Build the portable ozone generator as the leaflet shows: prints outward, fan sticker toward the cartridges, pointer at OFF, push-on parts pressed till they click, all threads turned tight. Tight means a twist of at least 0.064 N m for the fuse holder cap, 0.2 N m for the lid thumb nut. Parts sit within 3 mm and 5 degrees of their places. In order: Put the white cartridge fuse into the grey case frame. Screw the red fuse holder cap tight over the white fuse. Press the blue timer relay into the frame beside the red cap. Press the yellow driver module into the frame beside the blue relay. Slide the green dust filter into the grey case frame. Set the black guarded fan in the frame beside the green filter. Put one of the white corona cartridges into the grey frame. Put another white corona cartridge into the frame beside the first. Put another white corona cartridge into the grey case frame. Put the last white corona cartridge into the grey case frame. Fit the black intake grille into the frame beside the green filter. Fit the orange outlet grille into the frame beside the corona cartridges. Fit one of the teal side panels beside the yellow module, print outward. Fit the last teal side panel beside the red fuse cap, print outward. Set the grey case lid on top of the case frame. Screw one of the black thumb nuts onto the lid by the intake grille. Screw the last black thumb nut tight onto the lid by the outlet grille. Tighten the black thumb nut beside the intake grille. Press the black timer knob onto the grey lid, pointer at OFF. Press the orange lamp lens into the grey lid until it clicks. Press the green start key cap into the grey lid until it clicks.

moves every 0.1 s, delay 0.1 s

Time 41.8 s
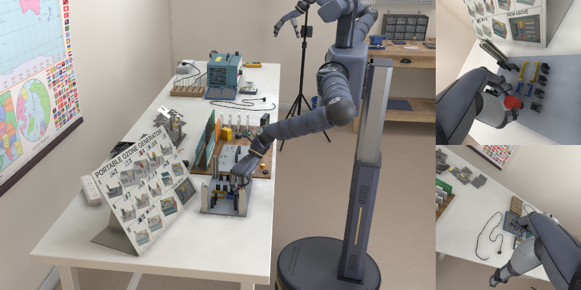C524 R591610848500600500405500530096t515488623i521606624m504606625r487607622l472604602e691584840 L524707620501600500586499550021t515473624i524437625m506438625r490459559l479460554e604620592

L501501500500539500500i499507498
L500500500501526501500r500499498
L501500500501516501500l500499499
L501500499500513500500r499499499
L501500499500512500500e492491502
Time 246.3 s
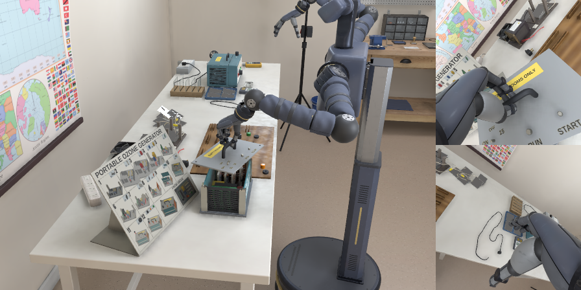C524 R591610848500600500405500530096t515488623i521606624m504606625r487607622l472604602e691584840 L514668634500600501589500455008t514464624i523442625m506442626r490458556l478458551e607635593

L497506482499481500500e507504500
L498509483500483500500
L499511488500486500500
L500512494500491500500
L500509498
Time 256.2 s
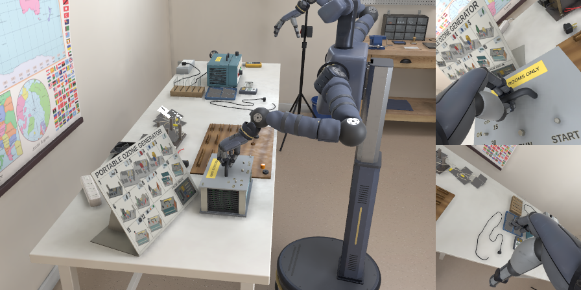C524 R591610848500600500405500530096t515488623i521606624m504606625r487607622l472604602e691584840 L513685626496600499600504499000t514459623i523446624m506448624r490457556l478458551e613639594

Lt500513501i500488501m500487501r500501502l501502502
Lt500512501i500488501m500487501r500502506l501502505
Lt500510501r500501505l500501504
Lr500501503l500501503
Lt501503500r500500502l500500502
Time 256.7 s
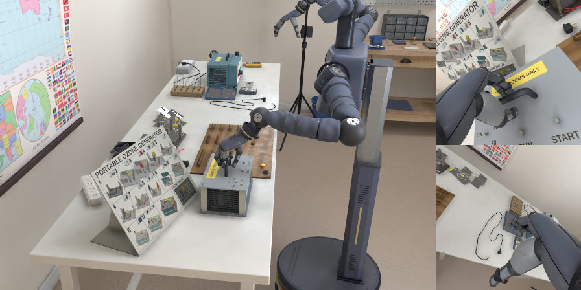C524 R591610848500600500405500530096t515488623i521606624m504606625r487607622l472604602e691584840 L513685626496600499600504499025t514473624i523433626m506433625r490459561l478460555e613639594

Lm500499501r500500502
Lr500500502l501500502
Lr500500502
Lr500500502l500500502
Lr500500502l500500502
hold
Lt500499500i500501500m500501500r500501501
Li501500500
L500499500
L500492500
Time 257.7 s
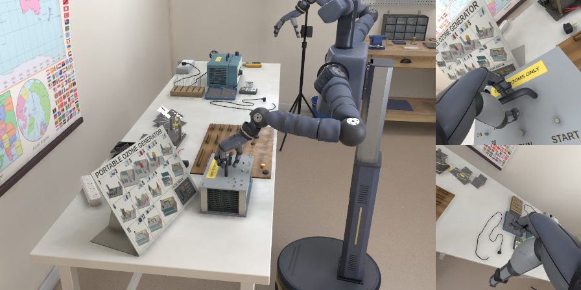C524 R591610848500600500405500530096t515488623i521606624m504606625r487607622l472604602e691584840 L513685626496600499600504499026t515474624i523433626m506432626r490460566l478461560e613639594

L500484501
L501472501
L501462500e496500500
L500455500e491500500
L499451500e488496499
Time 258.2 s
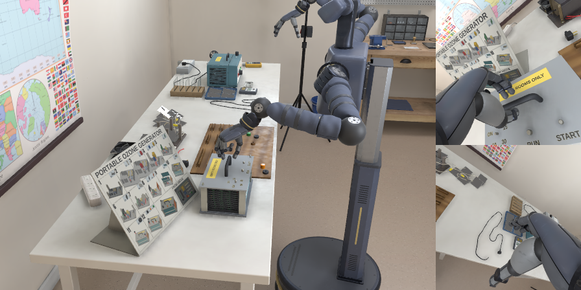C524 R591610848500600500405500530096t515488623i521606624m504606625r487607622l472604602e691584840 L513674626496600499600504499026t515474624i524432626m506433626r490460566l478461560e612638594

L500450500e485493499
L500450500e481491500
L500454500e481490500
L499459500e482489500
L499469500e486491500
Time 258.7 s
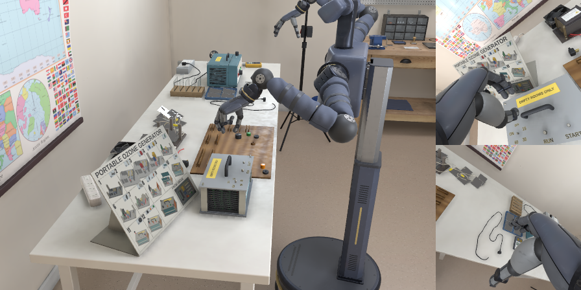C524 R591610848500600500405500530096t515488623i521606624m504606625r487607622l472604602e691584840 L513648626496600499600504499026t515474624i524432626m506433626r490460566l478461560e604635593

L500480500
L500490500
hold
hold
hold
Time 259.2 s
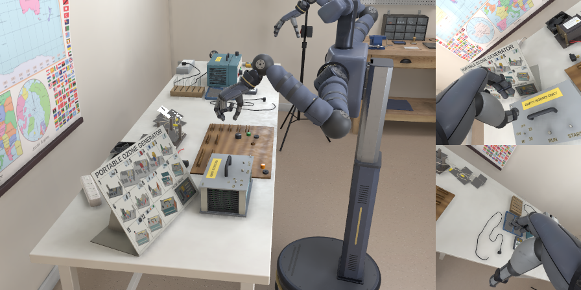C524 R591610848500600500405500530096t515488623i521606624m504606625r487607622l472604602e691584840 L513638626496600499600504499026t515474624i524432626m506433626r490460566l478461560e600632593

R500498500 L500499500
R500493500e500492500 L500493500e500494500
R500485500e501483500 L500485500e500485500
R500478500e500477500 L500478500e500478500
R501474500e499476500 L501474500e499476500
R501472500e499476499 L501472500e498475500
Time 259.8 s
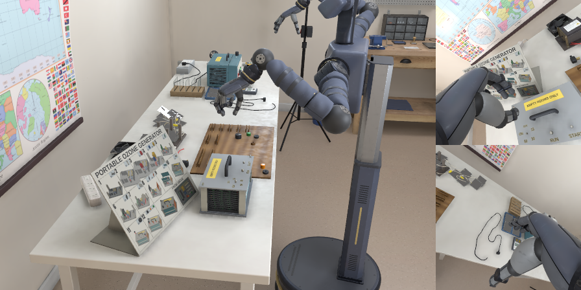C524 R591604848500600500405500530096t515488623i521606624m504606625r487607622l472604602e691578840 L513632626496600499600504499026t515474624i524432626m506433626r490460566l478461560e599626593

R500476500e499478500 L500475500e498477500
R499479500e499479500 L500479500e499479500
R499481500e500480500 L500481500e500480500
R500480500e500480500 L500481501e500480500
R501481500e501480500 L500481500e500480500
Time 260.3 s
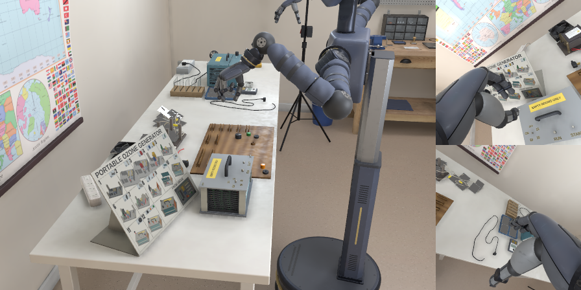C524 R591591848500600500405500530096t515488623i521606624m504606625r487607622l472604602e691566840 L513619626496600499600504499026t515474624i524432626m506433626r490460566l478461560e599614593

R501483500e501481500 L500483500e502480500
R500489500e501485501 L500489500e503485500
hold
hold
hold
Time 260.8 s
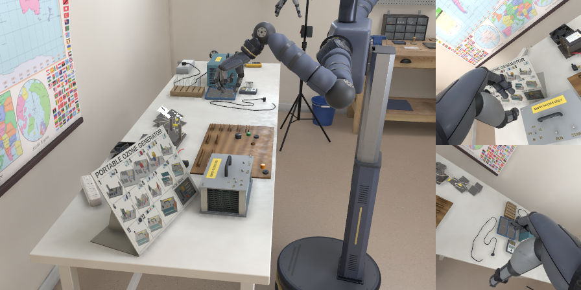C524 R591584848500600500405500530096t515488623i521606624m504606625r487607622l472604602e691558840 L513612626496600499600504499026t515474624i524432626m506433626r490460566l478461560e600606593

hold
hold
B500500499
B500500494
B500500486
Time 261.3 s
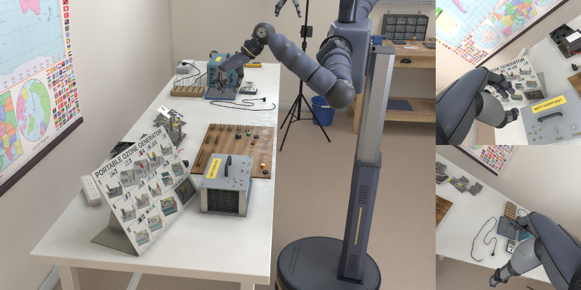C524 R591584848500600500405500530096t515488623i521606624m504606625r487607622l472604602e691558840 L513612626496600499600504499026t515474624i524432626m506433626r490460566l478461560e600606593

B500500476
R501500501 L500499501 B500500467
L500499502 B500500459
B500500452
L500500501500501500500 B500500446
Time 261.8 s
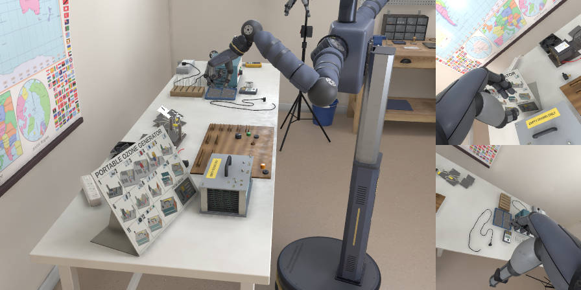C524 R606584853500600500409500541096t515488623i521606624m504606625r487607622l472604602e702558835 L503612642496600500599504488026t515474624i524432626m506433626r490460566l478461560e587606599

R501500500 B500500439
B500500433
L500500501 B500500428
B500500425
R501499501 B500500421
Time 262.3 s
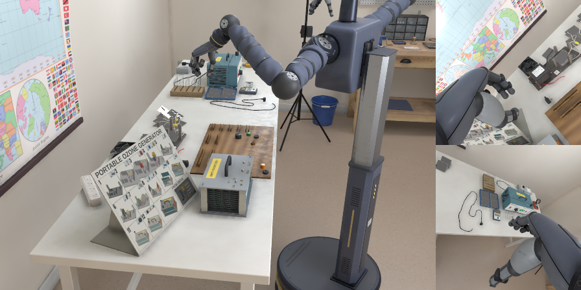C524 R639584859500600500421500562096t515488623i521606624m504606625r487607622l472604602e727559819 L487612679496600501593504463026t515474624i524432626m506433626r490460566l478461560e560606616

B500500419
B500500417
R501500499 B500500417
B500500417
B500500418
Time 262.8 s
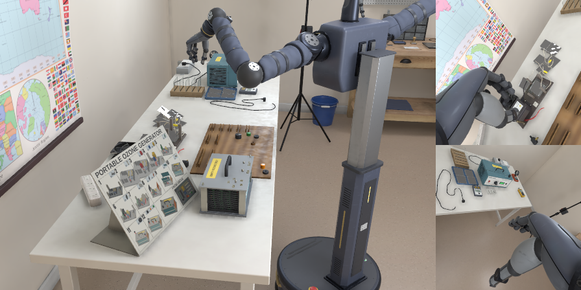C524 R681584855500600500444500583096t515488623i521606624m504606625r487607622l472604602e752559790 L482612729497600502577504437026t515474624i524432626m506433626r490460566l478461560e532606646

R500500500 B500500420
B500500424
B500500429
B500500434
B500500439
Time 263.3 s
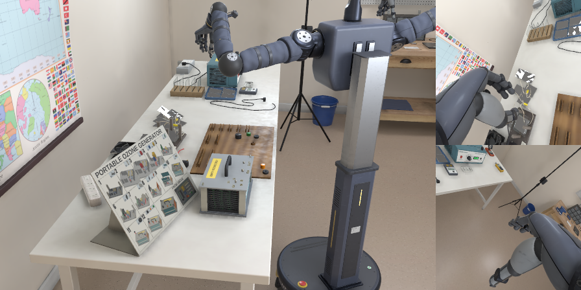C524 R717584840500600500469500595096t515488623i521606624m504606625r487607622l472604602e767559756 L490612775497600503556504418026t515474624i524432626m506433626r490460566l478461560e515606682

R499500500 B500500445
B500500452
L499500499 B500500460
B500500468
R499499500 B501500476
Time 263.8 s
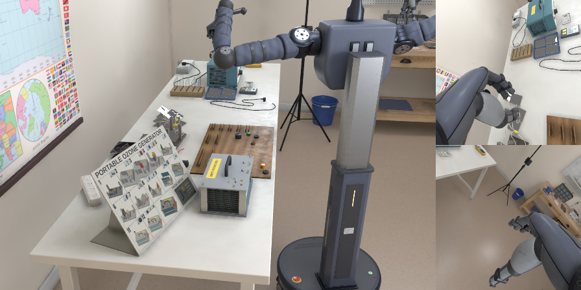C524 R737584825500600500487500599096t515488623i521606624m504606625r487607622l472604602e771559732 L503612803498600503540504409026t515474624i524432626m506433626r490460566l478461560e509606709

B500500485
R499500501 L499500499 B499500493
B494500499
B484500501
B470500501
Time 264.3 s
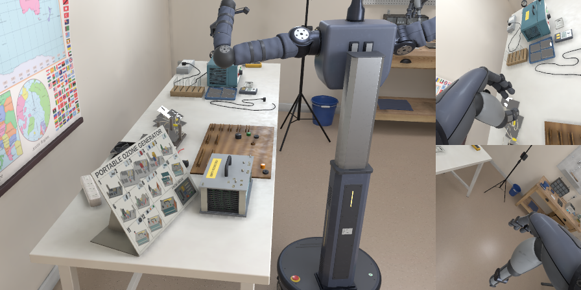C524 R740585821500600500491500600096t515488623i521606624m504606625r487607622l472604602e772558725 L506612807498600503537504407026t515474624i524432626m506433626r490460566l478461560e509606715

B458500501
B448500501
B441500501
B437500501
B436500501
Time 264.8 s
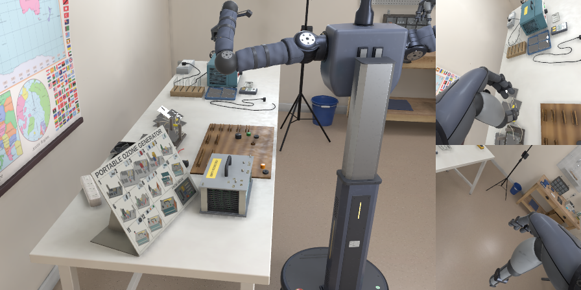C524 R743584794500600500491500600096t515488623i521606624m504606625r487607622l472604602e774558702 L508612780498600503537504407026t515474624i524432626m506433626r490460566l478461560e511606691

B438500501
B443500501
B451500500
B461500500
B472500500
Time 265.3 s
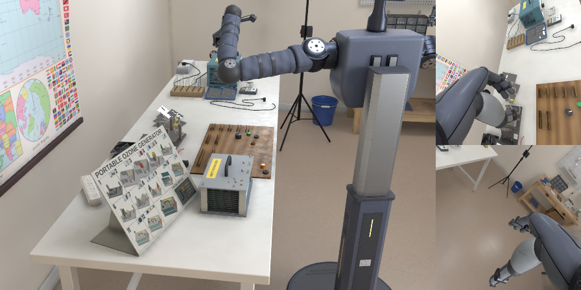C524 R745584763500600500491500600096t515488623i521606624m504606625r487607622l472604602e777558671 L510612749498600504537504407026t515474624i524432626m506433626r490460566l478461560e514606659

B486500500
B496500504
B501500514
R499501505 B501500528
L499500498500499500500 B500500542
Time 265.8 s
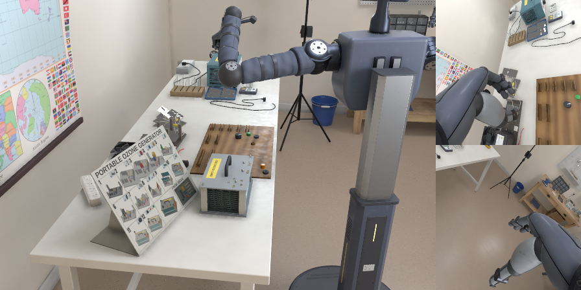C524 R743585762500600500488500599096t515488623i521606624m504606625r487607622l472604602e777558666 L509612741498600503540504408026t515474624i524432626m506433626r490460566l478461560e515606650

R498498497 B500500554
B500500563
L498500498 B500500570
B500500574
B500500575
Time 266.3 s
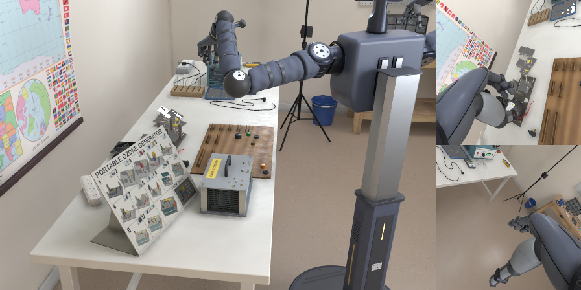C524 R718584779500600500467500594096t515488623i521606624m504606625r487607622l472604602e773558692 L494612706497600503560504420026t515474624i524432626m506433626r490460566l478461560e520606622

B500500573
B500500569
B500500561
R500500499 B500500551
L501500502 B500500540
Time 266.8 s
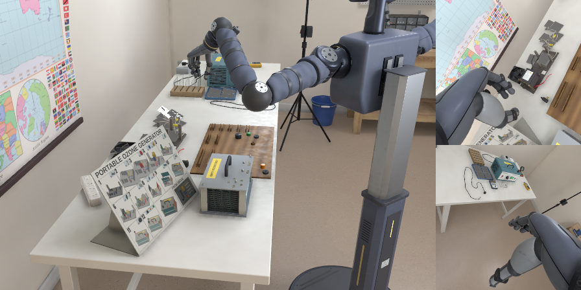C524 R685584792500600500444500583096t515488623i521606624m504606625r487607622l472604602e761558722 L487612665497600502578504437026t515474624i524432626m506433626r490460566l478461560e534606589

B500500527
R502500501 B500500512
R503500500 L501499502
hold
hold
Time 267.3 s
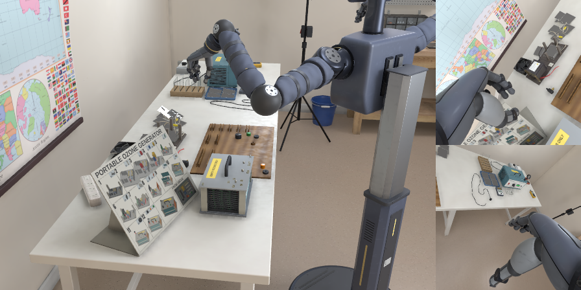C524 R677584794500600500438500579096t515488623i521606624m504606625r487607622l472604602e755558732 L487612655496600502582504443026t515474624i524432626m506433626r490460566l478461560e541606579

hold
hold
hold
Lt499503501i499496501m500502498
Lt500513502i498486502m499513489
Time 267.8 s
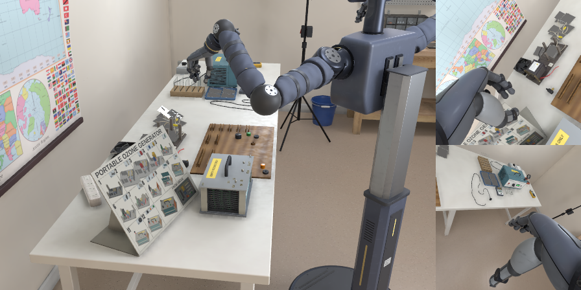C524 R677584794500600500439500579096t515488623i521606624m504606625r487607622l472604602e755558731 L487612655496600502582504443026t515474624i524432626m506433626r490460566l478461560e540606579

Lt500524502i497473501m499522472
Lt501529500i495472499m500522461
Lt500526497i495477497m501509464
Lt500517496i494487496m501502480
Lm501501491
